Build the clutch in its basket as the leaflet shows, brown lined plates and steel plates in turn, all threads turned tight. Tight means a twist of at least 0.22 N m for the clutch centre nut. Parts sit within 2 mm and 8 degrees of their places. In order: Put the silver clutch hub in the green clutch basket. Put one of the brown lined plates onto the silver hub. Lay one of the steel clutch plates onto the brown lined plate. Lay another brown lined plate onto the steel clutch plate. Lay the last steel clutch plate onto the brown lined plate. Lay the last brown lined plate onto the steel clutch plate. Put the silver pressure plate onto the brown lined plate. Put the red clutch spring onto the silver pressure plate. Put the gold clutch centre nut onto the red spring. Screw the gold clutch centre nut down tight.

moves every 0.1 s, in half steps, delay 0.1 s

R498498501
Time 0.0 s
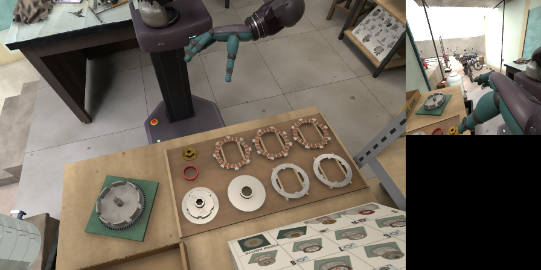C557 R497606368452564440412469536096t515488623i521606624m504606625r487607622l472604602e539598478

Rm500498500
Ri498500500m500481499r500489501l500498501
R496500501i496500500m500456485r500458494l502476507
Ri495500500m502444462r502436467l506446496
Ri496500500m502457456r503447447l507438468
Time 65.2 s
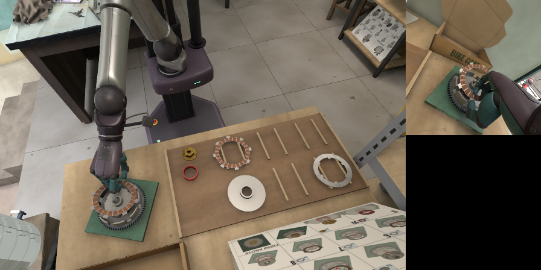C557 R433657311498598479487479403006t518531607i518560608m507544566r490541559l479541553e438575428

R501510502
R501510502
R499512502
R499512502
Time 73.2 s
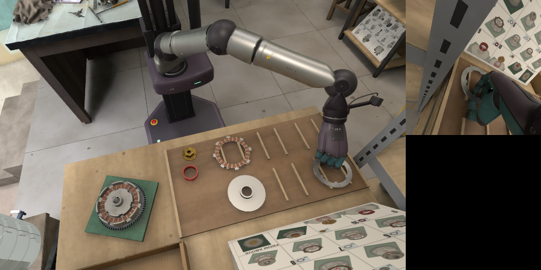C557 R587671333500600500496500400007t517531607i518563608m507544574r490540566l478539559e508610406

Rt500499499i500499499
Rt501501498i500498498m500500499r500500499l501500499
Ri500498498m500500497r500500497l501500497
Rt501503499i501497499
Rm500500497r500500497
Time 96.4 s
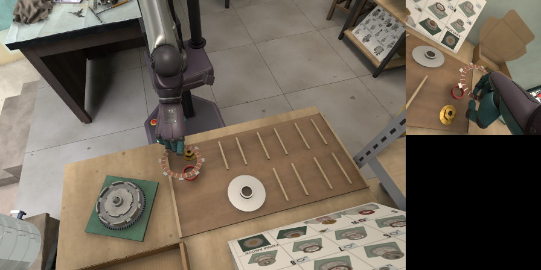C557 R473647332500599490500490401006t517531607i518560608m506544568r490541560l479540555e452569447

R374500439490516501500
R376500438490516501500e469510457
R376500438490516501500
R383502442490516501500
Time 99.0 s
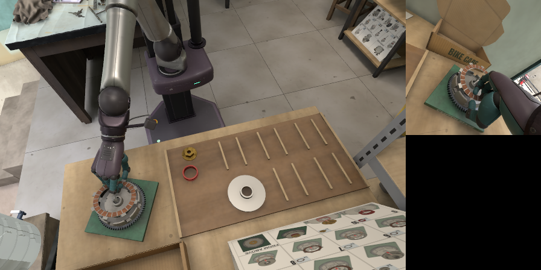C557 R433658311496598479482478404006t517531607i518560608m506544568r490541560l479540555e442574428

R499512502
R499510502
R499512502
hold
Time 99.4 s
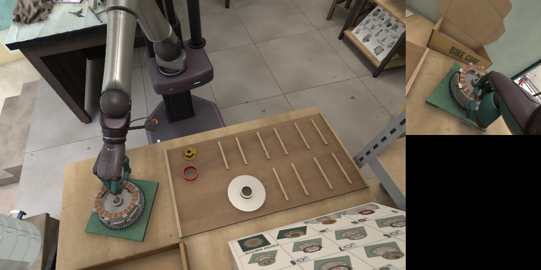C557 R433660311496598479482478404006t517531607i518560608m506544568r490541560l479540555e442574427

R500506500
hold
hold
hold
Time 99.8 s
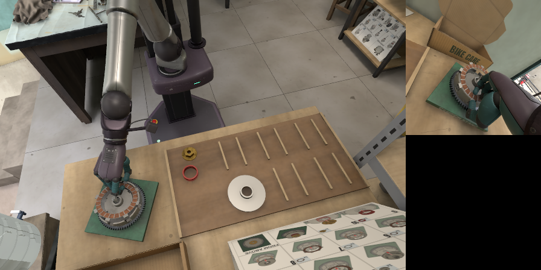C557 R433662310496598479482478404006t517531607i518560608m506544568r490541560l479540555e443575426

R501498502498500501500i500499499
R501498502496500501500t501500500i500499500
R499496502490500503500t500498500i500502500
R499496502488500503500t500495501i500504500
hold
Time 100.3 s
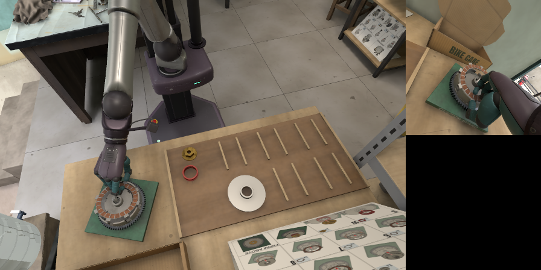C557 R433661310495597476483475405008t518530607i518561608m506544568r490541560l479540555e444575426

Rt499498500i499504500m500500501r500500501l500500501
Rt500500499m500500503r500500502l500500502
Rt500501499m500500505r500499504l500499504
Rl501499503
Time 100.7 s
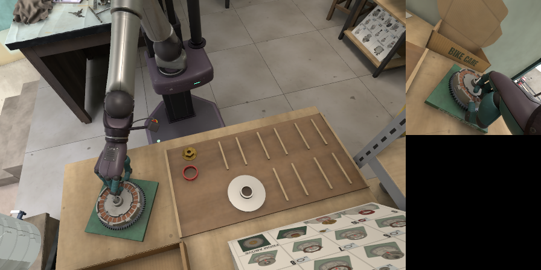C557 R433661310495596473483472405013t517527607i517566608m506544570r490541562l478540556e446574427

R501496502i500500499m500500503r500499503
R501482502504500499500m500500502r500500502l501500501
R501462502508500498500l500500501
R499438502518500497500
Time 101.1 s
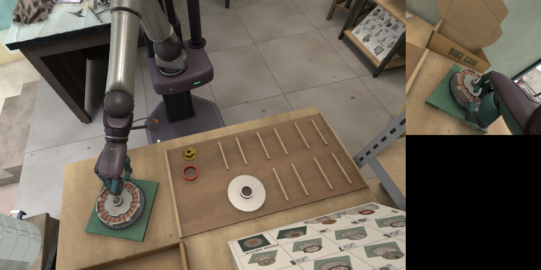C557 R433660310495596474483474405012t517527606i517566608m506544574r490540565l479539559e445574427

R499422502526500495500
R499422502527500494500
R501434502525500493500
R501458502517500495500
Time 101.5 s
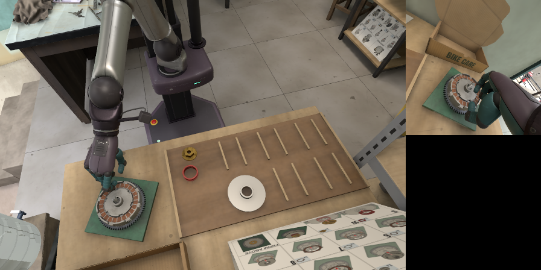C557 R433648311498599487482487403012t517528606i517566608m506544574r490540566l478539559e441574430

R501478502
hold
hold
hold
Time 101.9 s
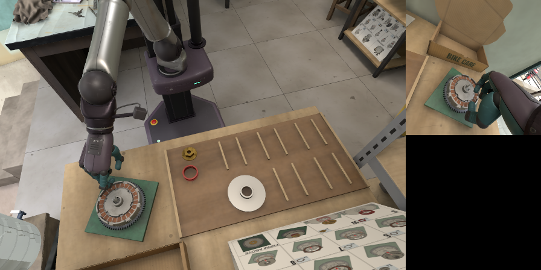C557 R433644311499600493482493402012t517528606i517566608m506544574r490540566l478539559e439574429

Rt500500501i499501502
Rt501494509i498509511
Rt501480517i497524517
Rt501469516i498532514
Rt498468508i500526506
Ri501515499
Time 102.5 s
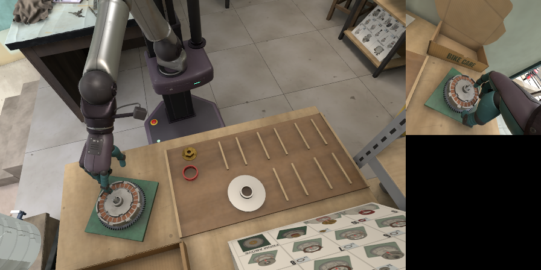C557 R433644311499600493482493402051t518504624i514595626m506544574r490540566l478539559e439574429

Rt497490499i501506499
Rt498496499i500503499
hold
hold
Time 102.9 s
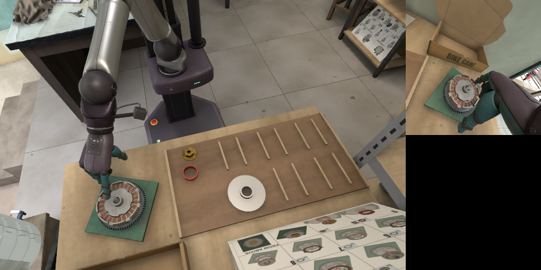C557 R433644311499600493482493402071t515489623i515605624m506544574r490540566l478539559e439574429

R519498501498500494500t500514501i500489501
R542500500496502487500t500516502i500489502
R573502500495502476500t500515501i500487501
R591504498494504471500t500511500i500488500e502498501
R608504498494504464500t500510500i500489500e502500499
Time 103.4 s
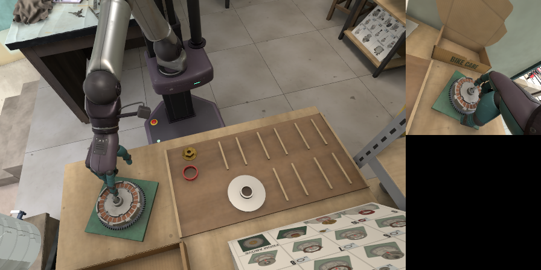C557 R439645311505600492481493402051t515503625i515594625m506544574r490540566l478539559e440574429

R618506499493504462500t500504500i500490500e504500499
R622506498493504460500t500503500i500495500
R625506499493506460500t500498500i500499500
R622508498493506460500t500504500i500496500m500500499r500500499l501500499
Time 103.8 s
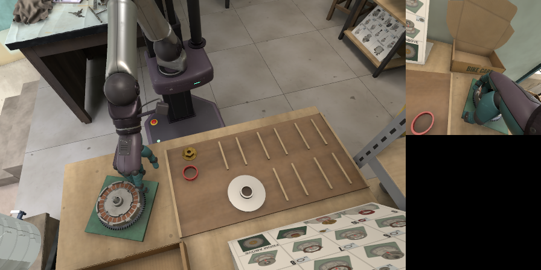C557 R459646310526596488477494403037t515511625i515581625m506544574r490540566l478539559e441574429

R622510498493506460500t500502500i500499500m500500501r500500501l501500500
R622512498493504460500t500502500i500496500m500499500r501500500
R622514498493504460500t501505499i501495499m500500497r500500498l500501498
R622518498492504459500t500501500i500501500m499500500r500500501l500500501
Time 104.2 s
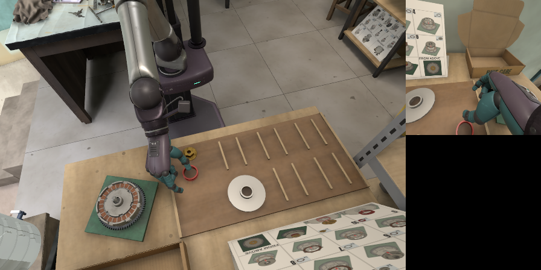C557 R481647309547587483472496404034t515513625i515579625m506544574r490540566l479539559e444574427

R620522498492506459500m500500501r500500501l500500501
R615530500493506460500t500498500m500500502
R604536501494504466500
R583538499495502476500
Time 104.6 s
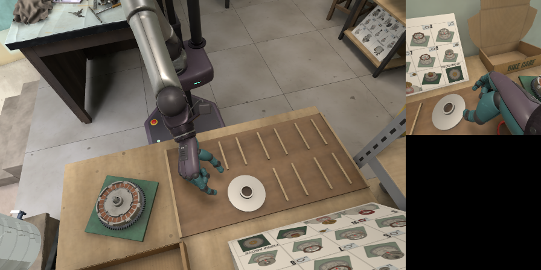C557 R503650309565573478469499405033t515514625i515580625m506543574r490540566l479539560e447576421

R558536500496502487500
R532524501
R513512502
hold
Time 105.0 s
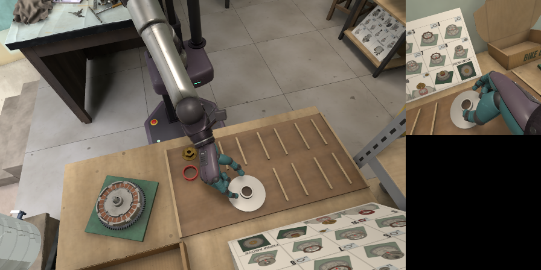C557 R515656308572565475468500405033t515514624i515580625m506543574r490540566l479539560e451579415

hold
hold
R504506499
R512516497
R519526492502498499500
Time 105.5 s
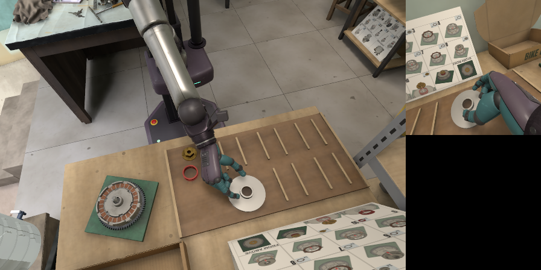C557 R515657308572565475467500405033t515514624i515580625m506543574r490540566l479539560e452579415

R521532492
R519532492
R517530495
R512522497
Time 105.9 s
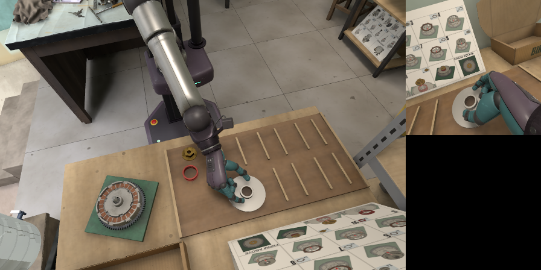C557 R519663307572565476468501405033t515513624i515580625m506543574r490540566l479539560e454582411

R508514500
hold
R500500500
hold
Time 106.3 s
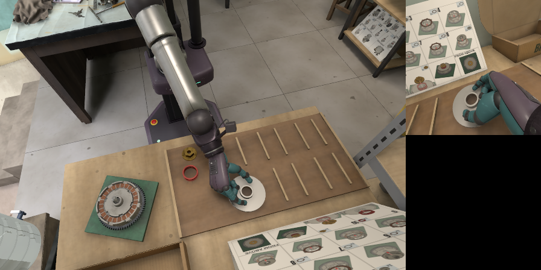C557 R521665306572565476468501405033t515513624i515580625m506543574r490540566l479539560e456583409

Rt500506500i500495500
R499500502
Ri500495500
Rt500504500i500495500
Rt500504500i500495500
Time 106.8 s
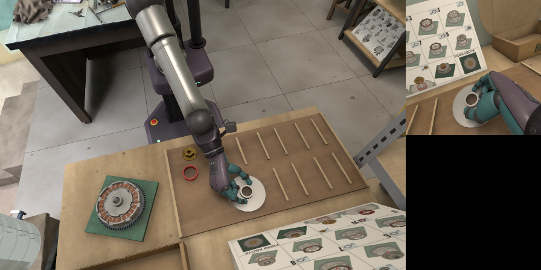C557 R521666306572565476468500405026t515519624i515576626m506543574r490540566l479539560e456583409

Ri500495500
Rt500504500i500494500
Rt499500500i500494500
Rt500503499i500496499
Rt500507498i500493498m500500498r500500498l500500498
Rt501513497i501490497m500500497r500500497
Rt500508499i501493499m500500497l501500497
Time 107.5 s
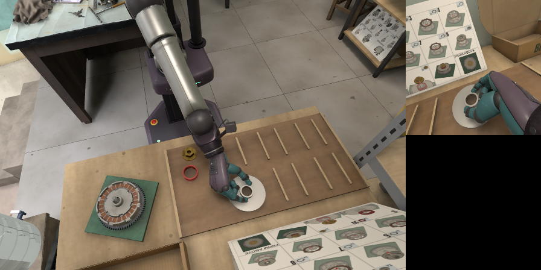C557 R521666306572565476468500405021t516521624i515570626m506543574r490540566l479539560e456583409

Rt500504499i500496499m500500497r500500497
Rm500500497r500500497l501500497
Rm500500497
Rm500500497r499501498l500501498
hold
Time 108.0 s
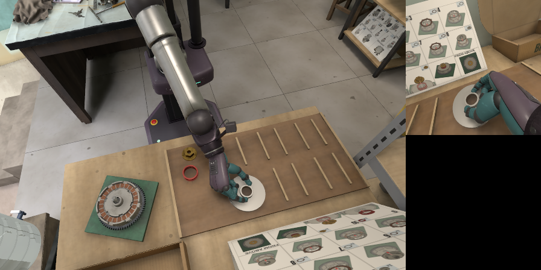C557 R521666306572565476468500405020t515522624i515570625m506544568r491540561l479539555e456583409

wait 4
R496498501t500506499i500494499r500501499
Rt501507499i501493499m500501499r500501498l500501499
Rt501506499i501495499m500501498l500501498
Rt501507499i501494499r500501498
Rt500505500i500496500
R498496501m500500501r500500501
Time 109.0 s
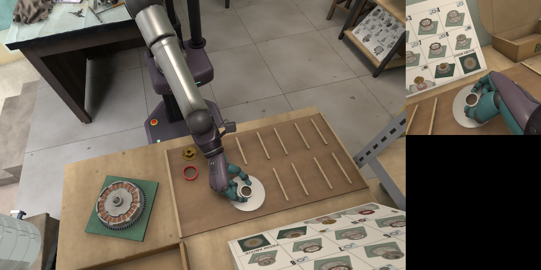C557 R520666306572565476468501405021t516522624i515570625m506545565r490542558l478541553e455583409

R498484501i500496499l500500501
R498466501
R500438500
R497418503t501505499
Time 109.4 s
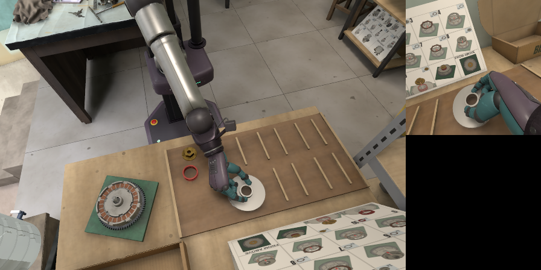C557 R520663306572565476468501405021t515522624i515571625m506545566r490542559l478541553e455583410

R484410503500502500500i501495499
R466414499500504500500t501507499i501494499r500500499
R434428496500508500500t501508499i501492499m500500499l501500499
R407444494500512500500t501509498i501491498m500500498r500501498
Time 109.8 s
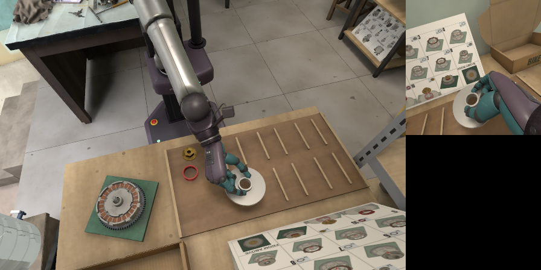C557 R517649306572565475467501406020t515522624i515571625m506545566r490542559l478541553e455578417

R381460493500514500500t501510498i501490498m500500497r500501498l500501498
R371474494500516500500t501511498i501489498r500501498
R367486493500516500500
R367494493500516500500
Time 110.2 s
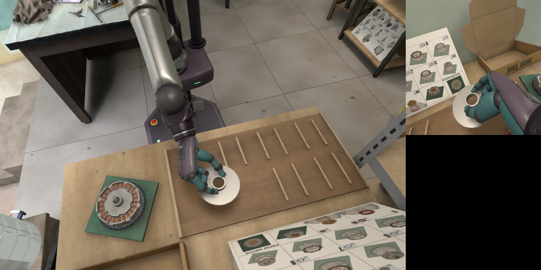C557 R498642304569565469459501409020t515523624i515570625m506545563r490543557l478542552e448575423

R366498491499516498500t502510498r500500499
R365500494500516500500
R365500494500518500500
R367500493500518500500
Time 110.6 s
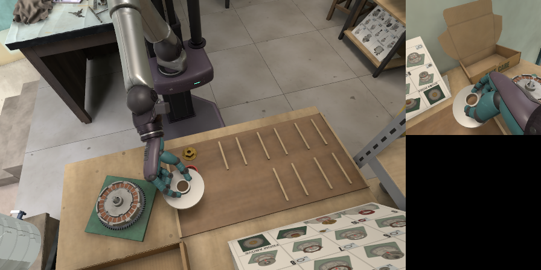C557 R475642302566565462450501413020t516523624i515570625m506545563r490543556l478542551e438576426

R367500493500518500500
R366500491500516500500e442514509
R367498493498516501500
R373500493498516501500
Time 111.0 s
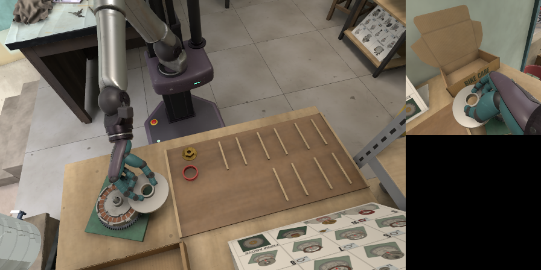C557 R452642300562565456442501419020t516523624i515570625m506545563r490543556l478542551e430577428

R388500493498514501500
R409506495500510500500
R437522498
R463538500
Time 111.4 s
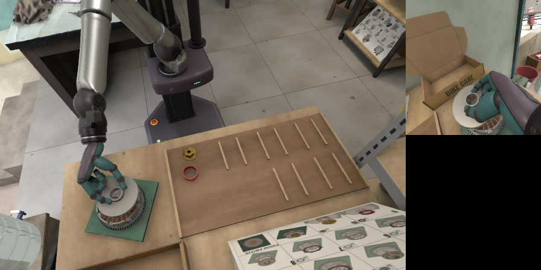C557 R434643299559565451436500423020t516523624i515570625m506545563r490543556l478542551e422579429

R484548501
R494546502t500510498
R499530502
hold
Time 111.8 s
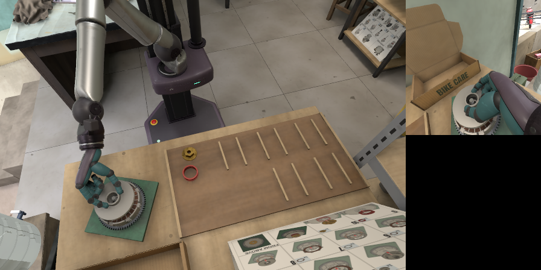C557 R430651298558565451436501424020t515523624i515570625m506545563r490543556l478542551e416583427

hold
hold
R501498502
hold
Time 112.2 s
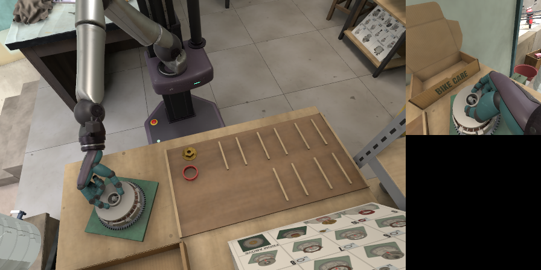C557 R430652299558565451435500424020t515523624i515570625m506545563r490543556l478542551e415583426

R502498501
hold
hold
hold
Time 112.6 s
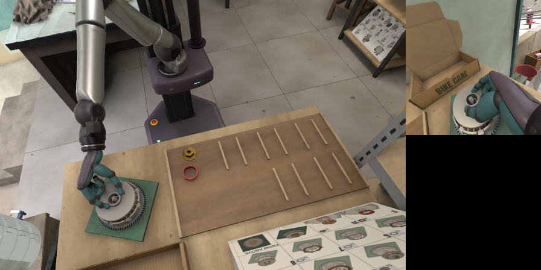C557 R430652298558565451435500424020t515523624i515570625m506545563r490543556l478542551e416583426

hold
R503498503503500503500
R505498503504500507500
R507502502
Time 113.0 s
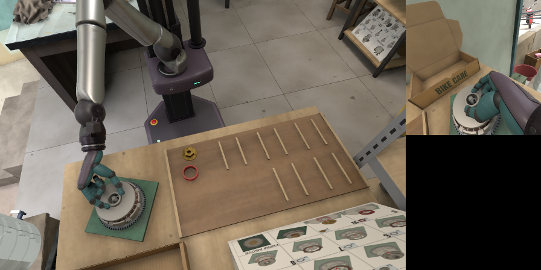C557 R430652299558566451435501424020t515523624i515570625m506545563r490543556l478542551e416583426

R502506501
R501510502
R499512502
R501510502
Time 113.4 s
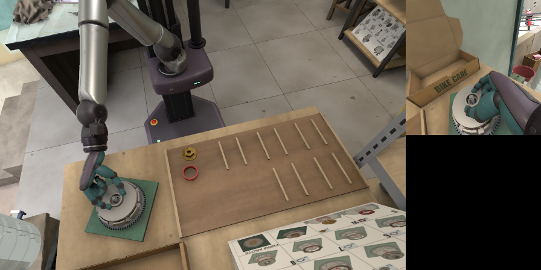C557 R431654298556567452435500424020t515523624i515570625m506545563r490543556l478542551e419582425

R501510502
R501506502
hold
hold
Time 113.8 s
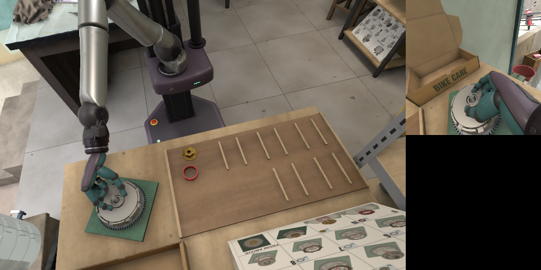C557 R431656298556567452435500424020t515523624i515570625m506545563r490543556l478542551e418583424

Rt501508498i502492498
Rt500503500i500497500
R501496502t500499500i500501500
Rt500497500i500503500
Rt500495500i500505500
Rt500490500i500510500m500499505r500500503l501498503
Rt500493500i500508500m500500506r500499504l500499503
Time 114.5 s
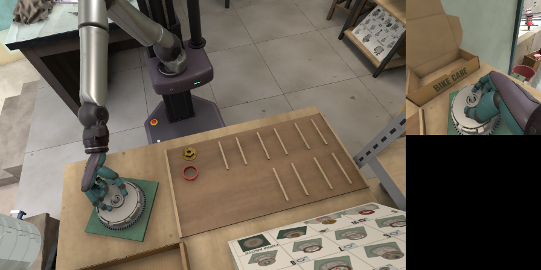C557 R431655298556567452435500424024t515520624i515573626m506545563r490543556l478542551e418583424

Ri500504500m500500507r500498507l501498505
Rm500500506r500499504l500499503
R499496502m500499505r499501503l500500502
R501478504r500500502l500500502
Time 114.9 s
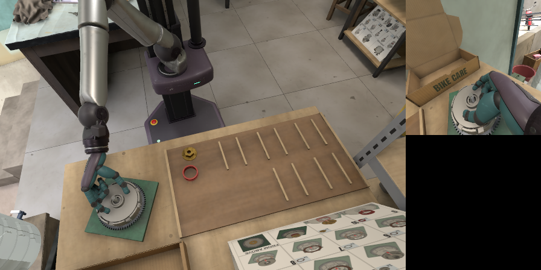C557 R431655298556567452435500424034t515513624i515580626m506544571r490541562l479540556e418583424

R504458505r500500502
R518446513500498500500l500500502
R538452524500496500500t500496500i500504500r500500502
R566466541500492500500r500499501l500500501
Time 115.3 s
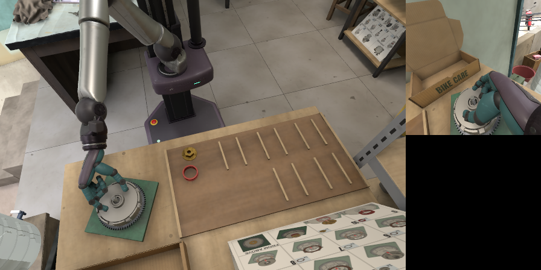C557 R432650299556567452435500424034t515513624i515580626m506543574r490541564l478540558e420581427

R588480553500490500500t500497500r500499501
R604494563500488500500
R613504567500488500500l501499501
R614516571500486500500
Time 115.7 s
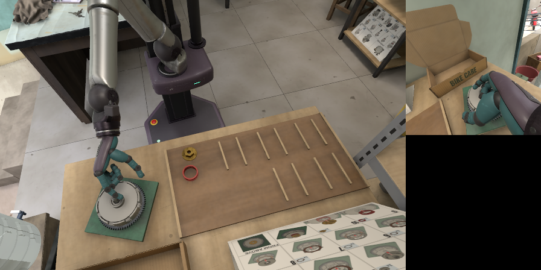C557 R445646307559567455439500421039t515510624i515584626m506543574r490540566l478540559e426576433

R614522569500486500500
R604534565500488500500
R596544557500488500500
R574550545
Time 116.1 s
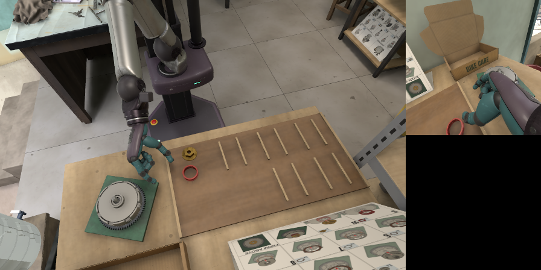C557 R464649319562568459445499416039t515509624i515584626m506543574r490540566l479539560e432573439

R551546531502494499500
R526530517
R511514509
R501504504
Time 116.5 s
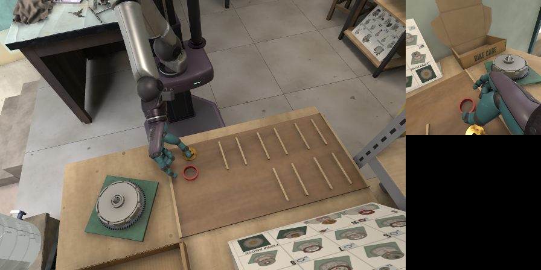C557 R475657325563568462449500414039t515509624i515584626m506543574r490540566l479539560e434573437

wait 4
R498498501
hold
hold
R504508499
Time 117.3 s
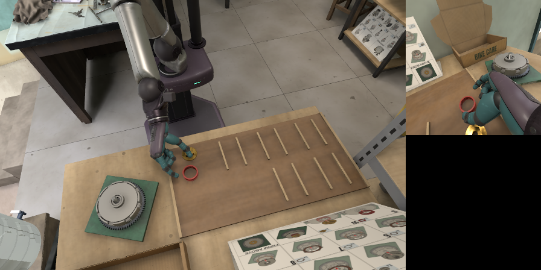C557 R475658325563568463449500414039t515509624i515584626m506543574r490540566l479539560e434573437

R509518495
R515530494498498501500
R518534491
R516534491
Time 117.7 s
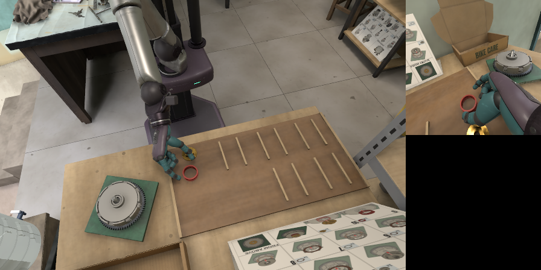C557 R477661324563568463449500414039t515509624i515584626m506543574r490540566l479539560e434574434

R515530494
R509522495
R506514498
R504508499
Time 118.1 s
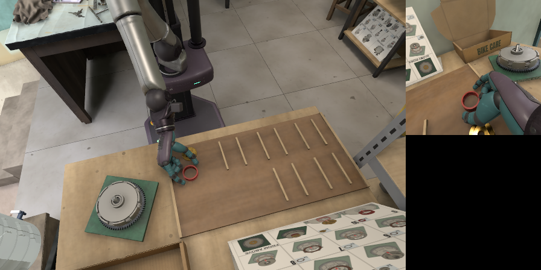C557 R479666322563568463450499414039t515509624i515584626m506543574r490540566l479539560e433576429

hold
hold
Rt500505500i500496500
hold
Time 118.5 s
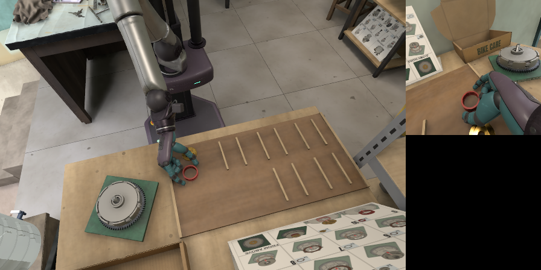C557 R479667322563568462449499414039t515509624i515584626m506543574r490540566l479539559e434576428

hold
Rt500504500i500495500
Ri500495500
Rt500503500i500495500
Rt500504500i500494500
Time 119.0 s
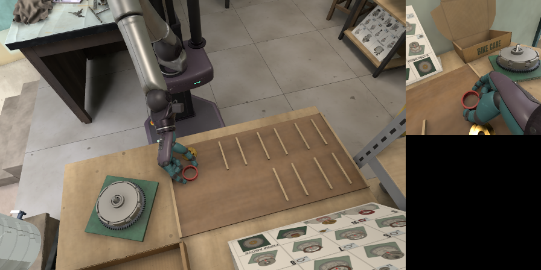C557 R479667322562568462449499414030t515515624i515577626m506543574r490540566l479539559e435576428

Ri500499500
Ri501495499
Rt501507499i501492498m500500497r500500497l500500498
Rl500500497
Rt501508499i501492499m500500497r500500497
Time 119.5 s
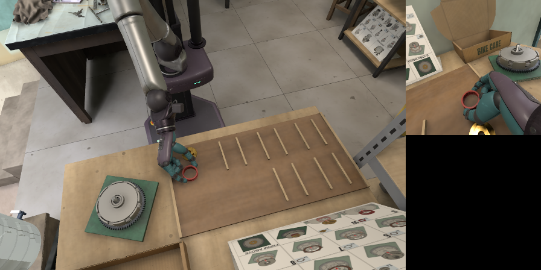C557 R479667322562568462449499414028t515516624i515574625m506543572r490540564l479539559e435576428

Rm500500497r500500497l500500497
Rm500500497r500500497
Rm500500497l500501498
Rm500500497r500501497l500501498
